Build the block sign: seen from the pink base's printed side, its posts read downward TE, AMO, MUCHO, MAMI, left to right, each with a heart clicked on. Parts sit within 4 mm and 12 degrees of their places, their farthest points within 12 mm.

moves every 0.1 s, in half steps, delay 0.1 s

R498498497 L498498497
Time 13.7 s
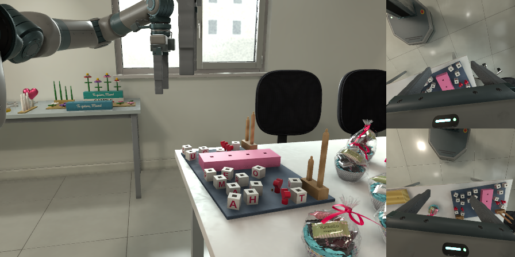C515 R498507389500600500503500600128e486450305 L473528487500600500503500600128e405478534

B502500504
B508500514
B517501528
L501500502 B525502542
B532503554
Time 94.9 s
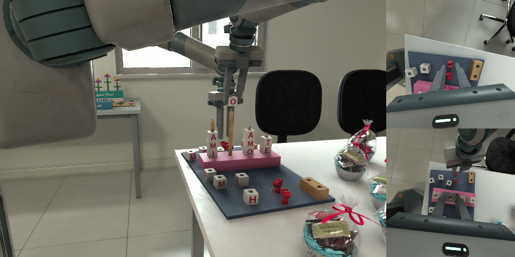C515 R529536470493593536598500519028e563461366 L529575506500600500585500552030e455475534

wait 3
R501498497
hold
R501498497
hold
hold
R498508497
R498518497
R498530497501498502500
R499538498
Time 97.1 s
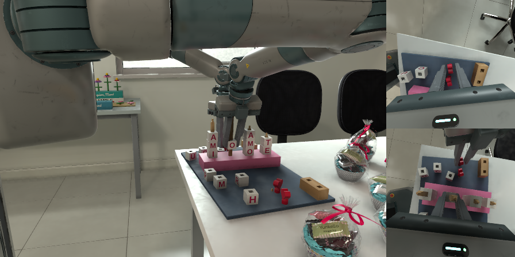C515 R530574469493593536598500520028e565485370 L529585506500600500585500552014e456481533

R499520498
R499508498500500500513 L499494498
L499480498
R499498498 L499462498500498500500
R499480498 L501442494500488500500e501468497
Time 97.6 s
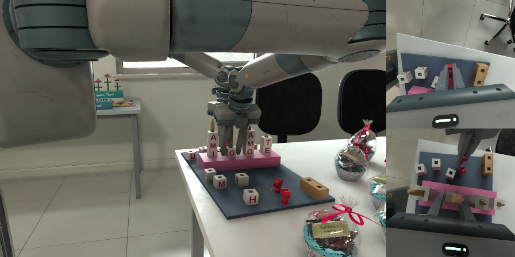C515 R530578469493593536598500520041e565487370 L529583506500600500585499552013e456480534

R499462496 L501430487498476501500e499458496
R504450481 L507430478500466500500
R512448460496502501500 L510436469501458502500
R525458424487504499500 L517446461501454502500
R537468395482508498500e513456430 L518452456501454502500
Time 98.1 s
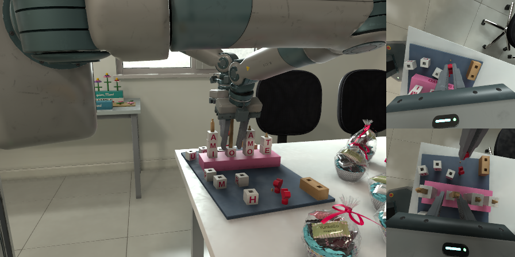C515 R531570466493593535598500519041e566481365 L530571503500600500573500568013e457471532

R544482370477510499500e512460419 L519456453500454500500
R549492359474510498500e510466416 L519458450500454500500
R552502357473510499500e506476418 L519460450500452500500
R555506358472510498490e505484416 L522462451500454500500
R557512361473510497500e502486418 L522462451500454500500
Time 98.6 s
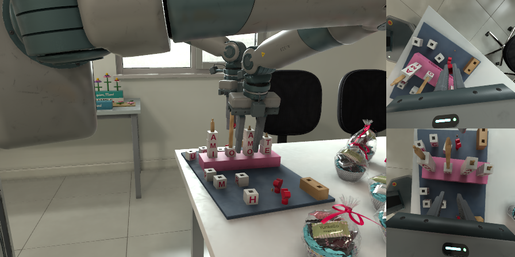C515 R541568440496598521599501513041e568474348 L535562493500600501547500588013e463466527

R558516363473510497500e500490422 L522462451500454500500
R559524367473510497500e499498428 L521462449500452500500
R556526376476510497500e497502436 L521464449500452500500
R545528403482508498500 L521464449500454500500
R533526431489504498500 L521466449500454500500
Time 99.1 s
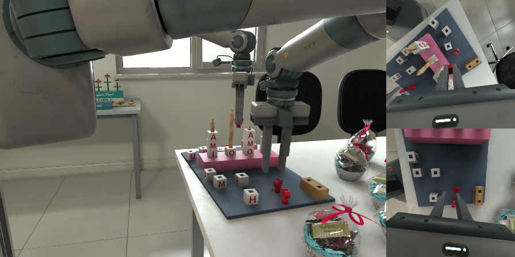C515 R553572413499600504600501506031e568473332 L540555483499600501515499599013e469460520

R518516463 L521466449502454499500
L521468449502456499500
L519474453499464498500
L514484461499476498500
L509494474499486498500
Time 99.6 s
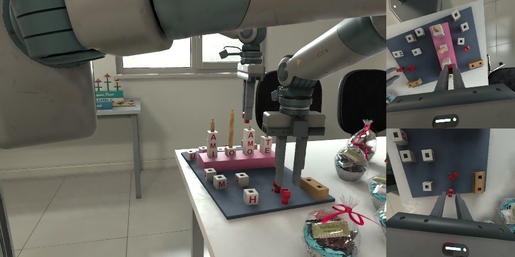C515 R557575406500600500600500504031e568475329 L544549473499600501485499599013e474456513

Le513500486
hold
hold
hold
R497498499
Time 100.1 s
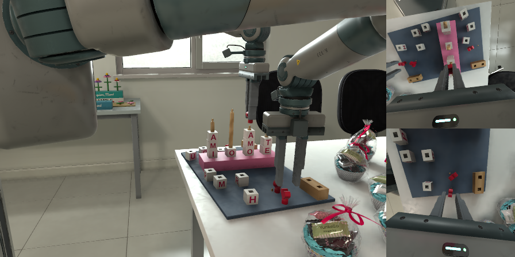C515 R557575406500600500600500504031e568474329 L546549471500600501481499598013e475455512

hold
R496498501 L497498502
L495498503
hold
R497498502
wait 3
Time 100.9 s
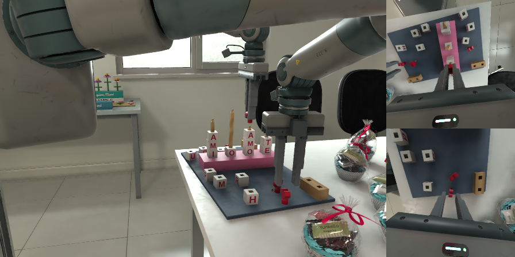C515 R557575407500600500600500504031e568475329 L545549471500600501481499598013e475455512

L497504499502500499500
R497500499 L497510499502500496500
R497512499 L497518499
R498528501 L497520499
R498544501 L498526501
R498552501 L497528502
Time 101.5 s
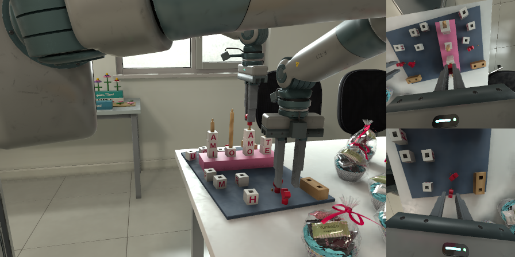C515 R557578407500600500600500504031e568477330 L545552471501600502481499598013e475457512

R497542499 L496530501
R499524498499500498469 L496530501
L496532501
L497534502
L497530502e506516498
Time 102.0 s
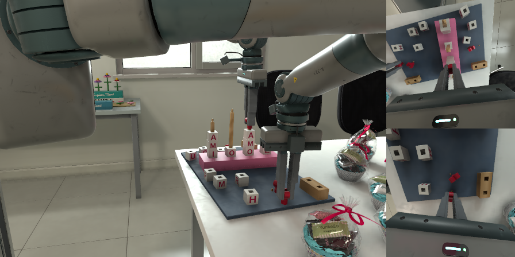C515 R556584407500600500600500504013e568480331 L545554471502600502481498598013e476458513

R501496502 L497524502e507510495
R501482502 L497516502
R501462504500502500500e498474501 L497508502498500501518
R500444522500510500500
R500434542500522500500 L496502501500500500500
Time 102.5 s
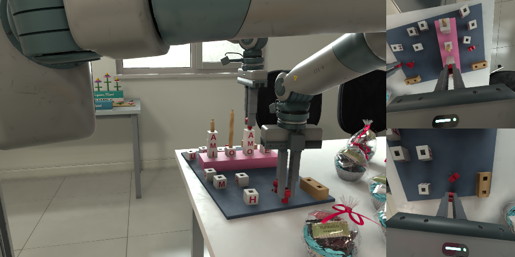C515 R557581407500600500600500504013e568477331 L545555471501600502481499598030e476459512

R498438557500534500500 L496476501
R498444567500542500500 L494454502
R500456570500548500500 L494430509500502500500
R503462575500550500500 L491420523500506500500
R503468575500550500500e495482574 L481442550498508501500
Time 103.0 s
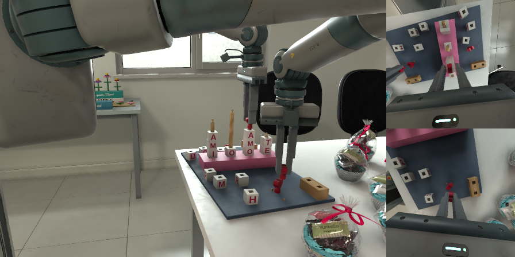C515 R557570419500600499598500478013e568472342 L545548472501600502481499598031e474454513

R502468577502550499500e493484575 L469480575498512501500e455500543
R501470579502550499500 L453530583498514501500
R501472579501550497500 L441568580498516501510
R503474578500550500500 L429596559498518501500
R503476578500550500500 L425610540499518503500e464560549
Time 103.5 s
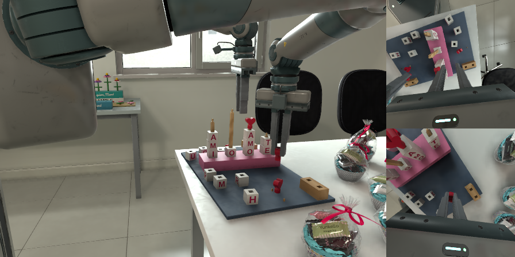C515 R558564435500600500584500445013e566469357 L537550486501600501490500600041e463458524

R503476578500550500500 L426616517501518502500e475558537
R503476578502550499500 L433616502501516502500e487556524
R503478578501550497500 L451600495500512500500
R503478578502550499500 L469578494
R503478578500550500500 L485546496500504500500
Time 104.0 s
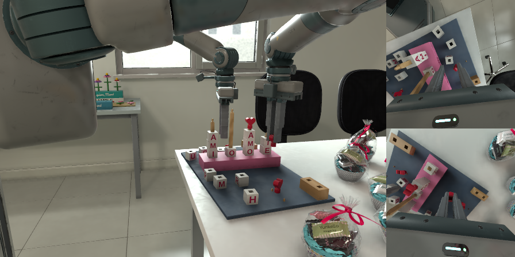C515 R559560451500600499559500419013e563468372 L524572489500600500502500600041e459468530

R503480578500550500500
R504480580500550500500
R504482580501548497500
R504488573501538497500
R502494559501524497500
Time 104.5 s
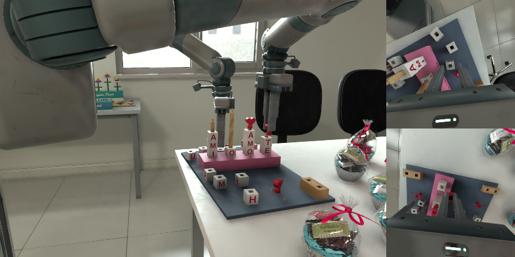C515 R560556468499600499527499404013e556468387 L523577489500600500503500600041e460470530

R502498538502512499500
R500498517
hold
R499498498
R499498498500500500500
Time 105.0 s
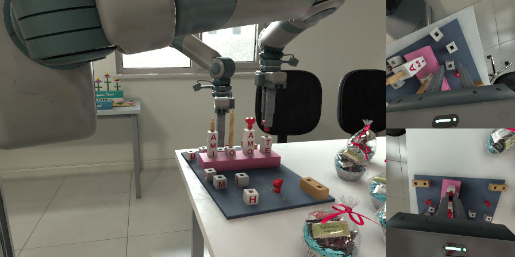C515 R560556475500600499519500402013e554469392 L523577489500600500503500600041e460470530

R499498498
hold
hold
R499498496
R501498494 L501498494
hold
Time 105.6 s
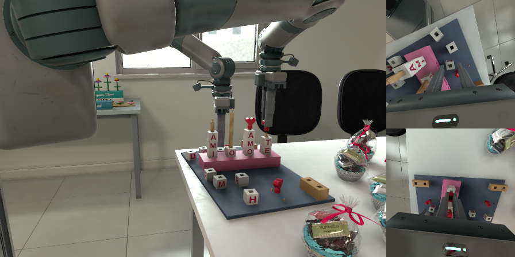C515 R560556475500600499519499402013e554469392 L523577489500600500503500600041e460470530

hold
hold
hold
R498504497499500503500 L499508498
R496510498499500506500 L498522497
R496518498 L498540497
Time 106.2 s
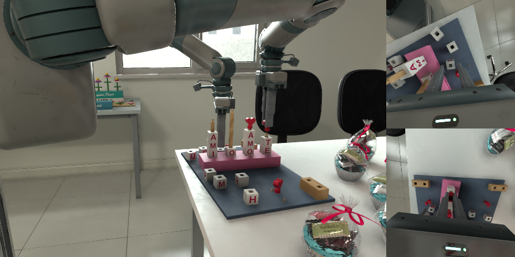C515 R560556474499600499519499402013e554470392 L524577488500600500503500600041e460471530

R498522497 L499550498
R498524497 L499542498
R498528497 L499526498500500500460
R498530497
R498534497
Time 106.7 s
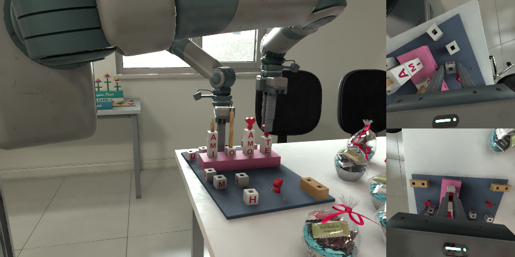C515 R560560474498600499519499402013e554472392 L524585488500600500503500600028e462476529

R498536497 L500500500
R499538496 L501496502
R499530496e497516507 L501480502e500484500
R498524497 L502462499500504500500
R497516495 L501440497500518500500
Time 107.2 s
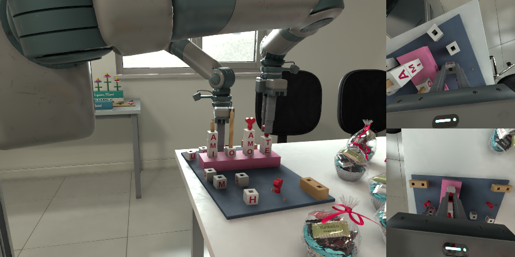C515 R560561475498600499519500402013e554473393 L523584488500600500503500600028e462474529

R497508495500500500518 L499430496500532500500
R497506495 L498426494500542500500
R498502497 L496428491500548500500
R499476498 L494430487500550500500e490464500
R497454495 L491430484500552500500e492466498
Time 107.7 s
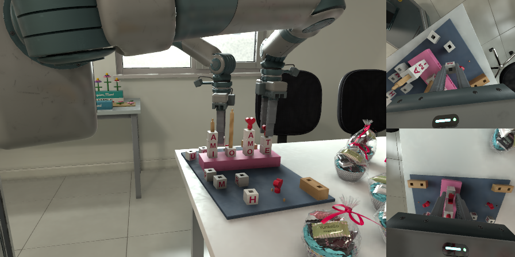C515 R560563474498600499519499402031e554473393 L523571488500600500527500596028e458466530

R500434483 L492432481500552500500e493468497
R503426466 L491436480501550502500e495470496
R502444433500502500500 L491438477500550500500e497470492
R494472400 L492438474500550500500
R484506375 L488440469500550500500
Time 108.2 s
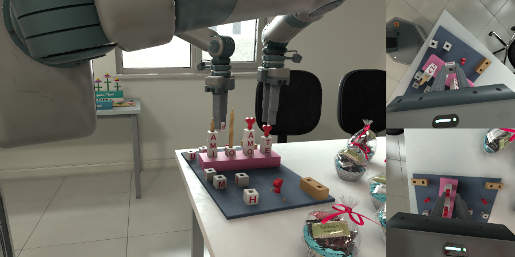C515 R561551468498600499519499402031e558464383 L522558484500600500560500580028e456459529

R471526367500502500510 L487440467500550500500
R460542368 L484442463501552502500
R450550372500504500500 L483446461501552502500
R445556375e521506408 L482450456500552500500
R442556377 L481456452498550501500
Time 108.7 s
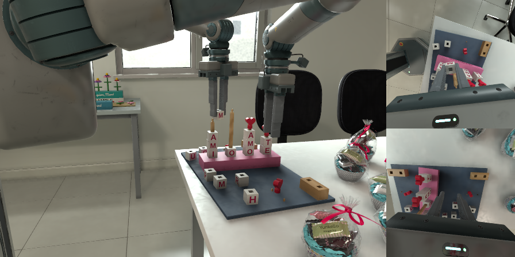C515 R554558442499600500517500401041e565463360 L519546477500600500584500554028e456454528

R436558379499502498500 L479462449500550500500
R434560383 L478474447500548500500e514488485
R431560390 L479494452500538500500e519496485
R434558397500502500500 L484512463498526501500e518508490
R445550417 L490516478498514501500e514514495
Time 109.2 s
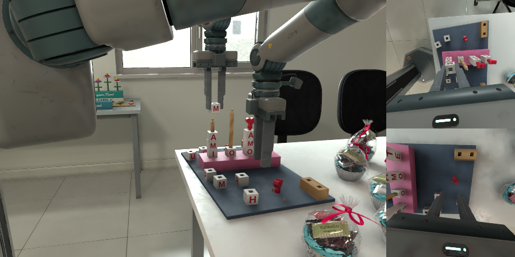C515 R542570418500600500516500401041e567466345 L515540467500600500597500523028e458451525

R459540441 Le508508497
R476524468
L497500499
hold
hold
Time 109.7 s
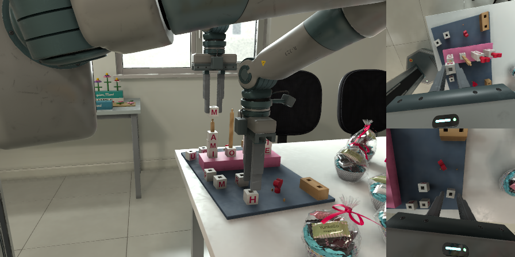C515 R536577408500600500515500401041e568470340 L515542465500600500598500519028e459452525

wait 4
R498498501
hold
hold
R497510499 L496508501
R497522499 L496518501499500498500
R497542499 L496528501
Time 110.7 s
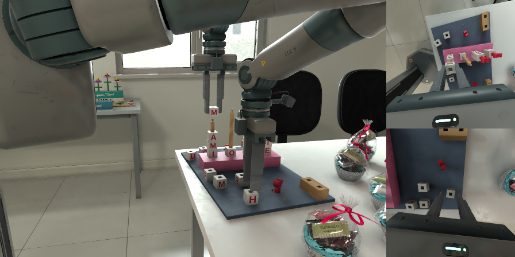C515 R536577408500600500515500401041e568471341 L515543465500600500598500519028e459452525

R498552501 L498536501
R498544501 L497546499
R498528501500500500460 L499554498
L497546499
R497502499 L497534499
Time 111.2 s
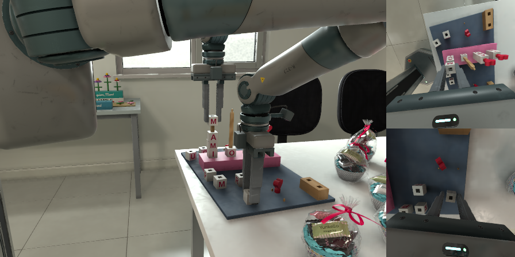C515 R536586409500600500515500401028e569477343 L515552466500600499598500519028e461459526

R497498499 L497518499
R497494499 L499508498502500499513
R497482499e498484504
R498464504 L499498498
R498440521 L497482499
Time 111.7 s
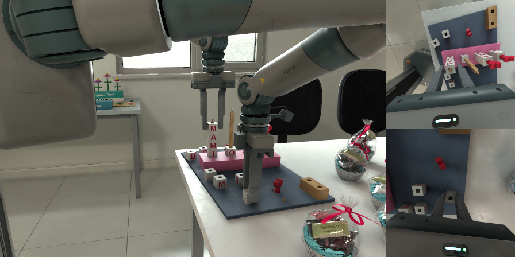C515 R536584409500600500515500401028e568475343 L515556465500600500598500519041e462460526

R495418542 L496466501
R492406566 L494444502496498498500
R491402582498498501500e484438565 L486436507493496497500e463468516
R489404593 L466446521488492494500
R489406600500496500500 L443470537482486491500
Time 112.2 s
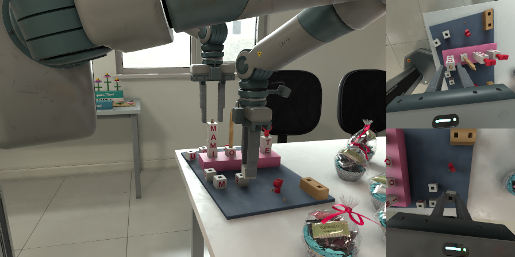C515 R535568420499600499515500401028e566463352 L514547466502600498598499521041e456455528

R488410603 L419496551475482488500
R490412604 L406516560469478487500
R490414604500498500500 L399526565466476487500e310570587
R488418606 L397532566466476487500e297574572
R489420607500498500500 L398534563465476488500
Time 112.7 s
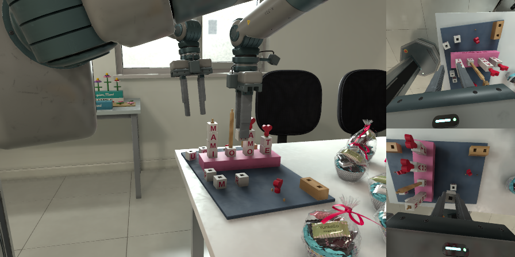C515 R533550441499600499517499402028e560454368 L497548477512597480594496534041e421465546

R490424609500496500500 L399536562465478488500
R492432608 L404536559466478489500
R491442603 L412538556468480493500
R494466582 L430534543478486496500
R495488557 L452530529486492497500
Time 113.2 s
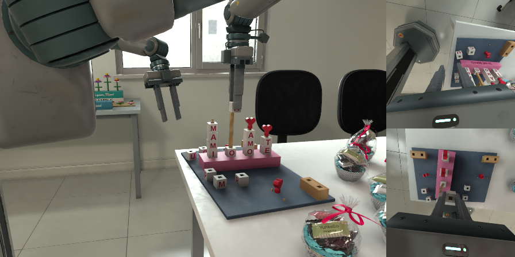C515 R531536463499600498519498402028e552450385 L477556490524588460587499549041e382481548

R499502530 L475518513
L491510504
hold
hold
hold
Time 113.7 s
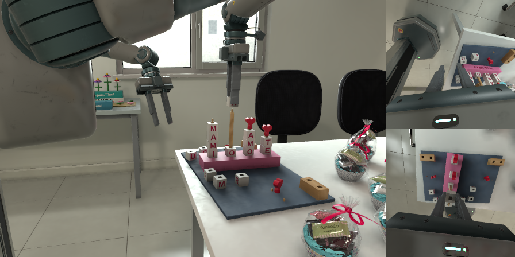C515 R531536469499600499519499402028e551451389 L473559493526586457586500551041e376483547

R498498497
hold
R500498493 L501496494
hold
hold
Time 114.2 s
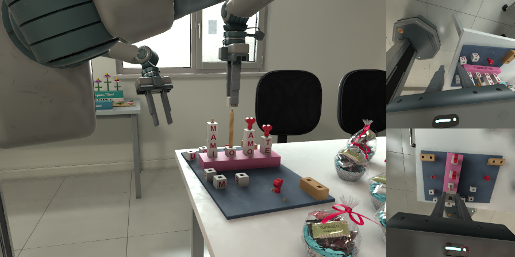C515 R530536469499600499519499402028e551451389 L473559493526587457586500551041e376483547

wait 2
R499506496501500502500
R499514496
R501524494 L501498497
R499530496501500502500
R501540497
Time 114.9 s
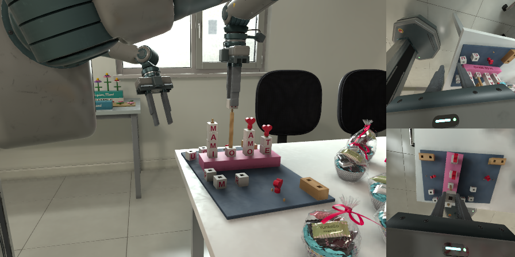C515 R531538469498600499519499402028e552453388 L473559493526587457586500551041e377483548

R498552497
R498572497e504540517
R498590497e505550518
R498602497e505558521
R498604497500500500500e505564521
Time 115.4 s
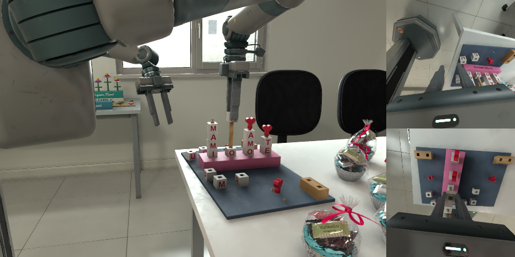C515 R530550469498600499519499402028e553459390 L473559493526587457586500551041e377483548

R499592496e504558517
R499572496
R499550496
R499530498
hold
